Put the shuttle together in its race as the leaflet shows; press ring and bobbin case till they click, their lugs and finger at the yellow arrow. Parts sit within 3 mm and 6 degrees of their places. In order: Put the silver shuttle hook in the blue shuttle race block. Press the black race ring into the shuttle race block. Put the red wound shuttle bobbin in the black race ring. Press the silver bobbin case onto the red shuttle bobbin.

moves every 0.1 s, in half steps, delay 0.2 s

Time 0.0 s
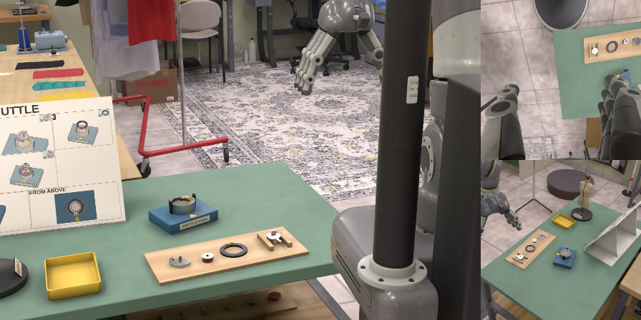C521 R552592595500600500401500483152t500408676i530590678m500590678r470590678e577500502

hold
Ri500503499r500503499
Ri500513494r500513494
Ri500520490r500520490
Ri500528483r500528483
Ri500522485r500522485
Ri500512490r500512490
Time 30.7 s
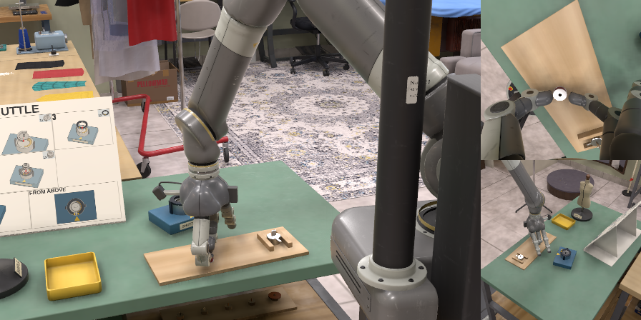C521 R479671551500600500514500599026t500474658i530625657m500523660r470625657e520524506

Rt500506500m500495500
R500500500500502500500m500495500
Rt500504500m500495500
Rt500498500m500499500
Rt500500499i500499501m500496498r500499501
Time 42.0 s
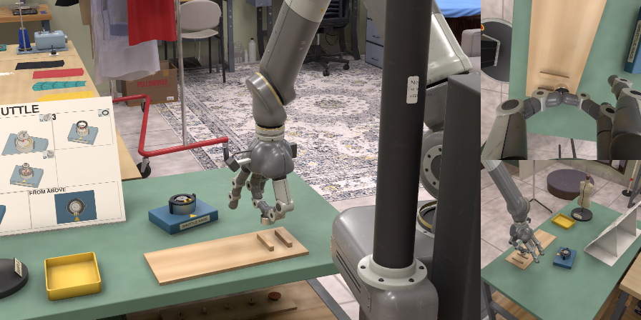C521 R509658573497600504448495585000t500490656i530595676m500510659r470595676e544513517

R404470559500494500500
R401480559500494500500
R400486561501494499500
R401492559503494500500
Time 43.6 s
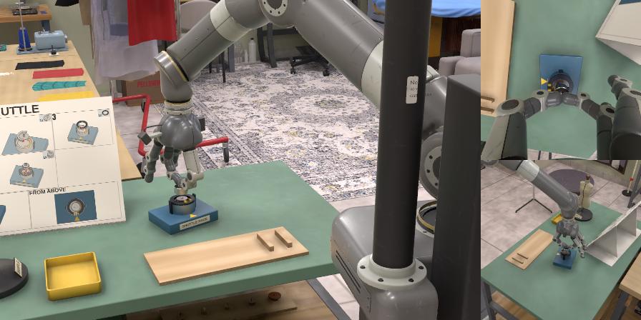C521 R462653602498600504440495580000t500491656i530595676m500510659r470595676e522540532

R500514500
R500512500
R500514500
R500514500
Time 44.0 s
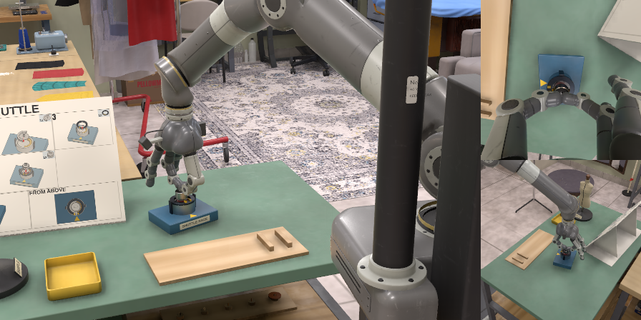C521 R462656602498600504440495580000t500491656i530595676m500510659r470595676e521541533

R500514500
R501514499
R501518499
R500524500
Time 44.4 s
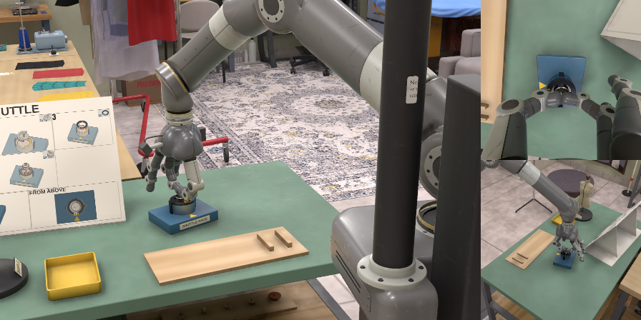C521 R462660602498600504440495580000t500491656i530594676m500511659r470595676e520543534

R500526500
R500526500
R500524500
R500514500
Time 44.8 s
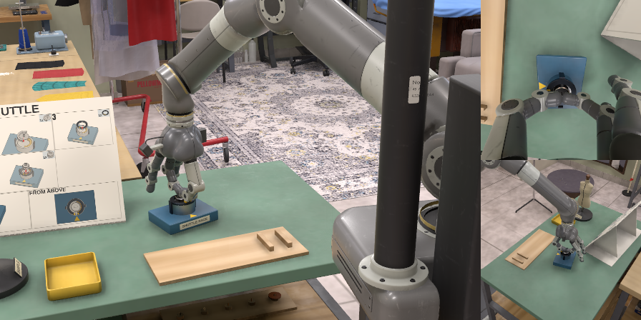C521 R462660602497600505440494580000t500490656i530595676m500511658r470595676e520543534

R500504500
R500498500
R501494499
R501492499
R500494500
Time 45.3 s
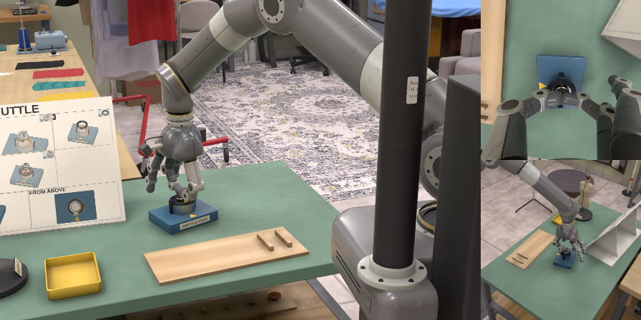C521 R462660602498600504440495580000t500490656i530595676m500510659r470595676e521543534

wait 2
Rt500508495m500485491
Rt500500499m500499500
Rt500499500m500501500
Rt500497500m500503500
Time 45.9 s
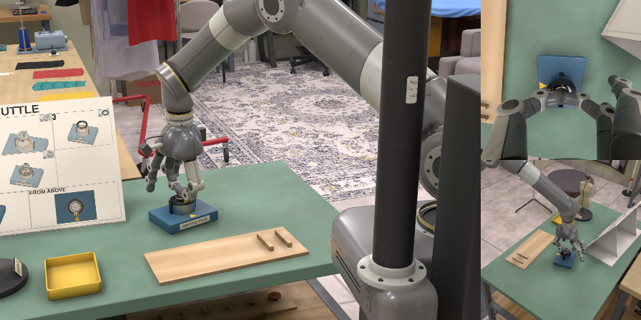C521 R462659602498600504440495580000t500490657i530595676m500510659r470595676e521542534

Rt500497499m500503499
Rt500493500i500509496m500505499r500508496
Ri500517491r500517491
Rt500495501i500517491r500517490
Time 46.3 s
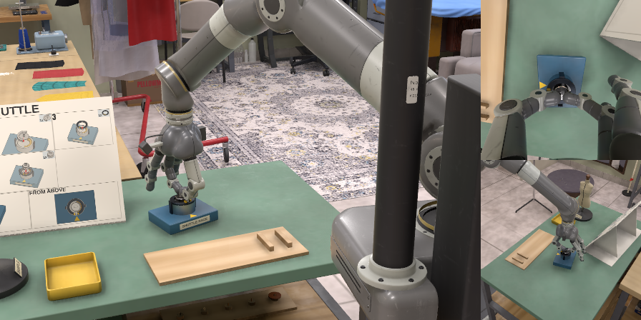C521 R462659602498600504440495580003t500487657i530595676m500514660r470595676e521542534

Ri500516489m500501501r500516489
Ri500514489r500513490
R500492500i500511491r500511491
R500476500i500508494r500508494
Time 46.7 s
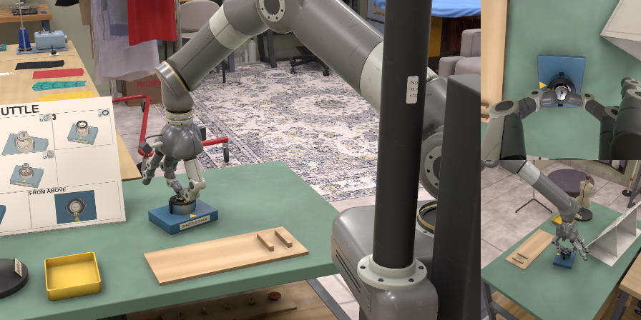C521 R462659602498600504440495580012t500482657i530614665m500517660r470615665e521542534

R501454501t500491500m500508500
R501434499t500486501m500513500
R500432500
R500446500t500492500
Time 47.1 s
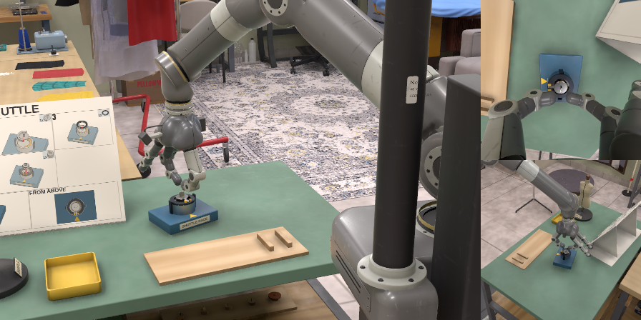C521 R463652602498600505440495580019t500478658i530625657m500521660r470625657e522540532

R500466500t500496500
R500480500499502499500
R500490500t500499500
hold
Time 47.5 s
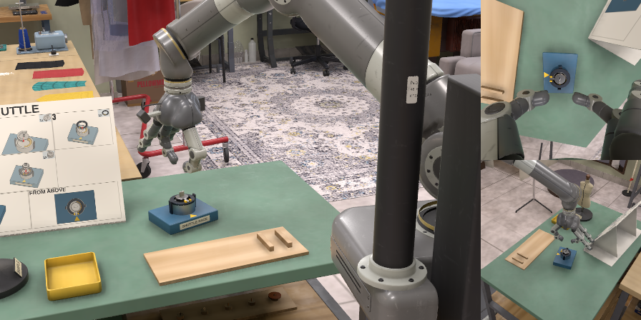C521 R462641602498600504440495580039t500468658i530625657m500530660r470625657e524535530

hold
hold
hold
hold
